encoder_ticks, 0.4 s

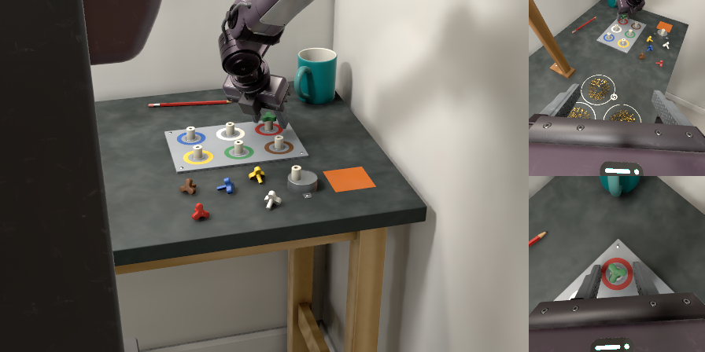R joints 45 37 -77 51 -26 -37 -58, 608 -396 30, 42 -35 -84, -64 -76 0, 48. L joints 5 60 -42 118 -29 -7 -142, 402 82 205, 35 -72 -60, -91 -42 -2, 110. Torso joints 904. Camera -745 -58 708, 84 -20 -50, -24 -97 -1
2564,2470,1172,2631,1750,1626,1384,48,2109,2731,1573,3392,1719,1971,436,110,904

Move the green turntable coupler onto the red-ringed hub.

2570,2539,1202,2761,1684,1569,1424,48,2109,2732,1573,3392,1719,1971,436,110,904
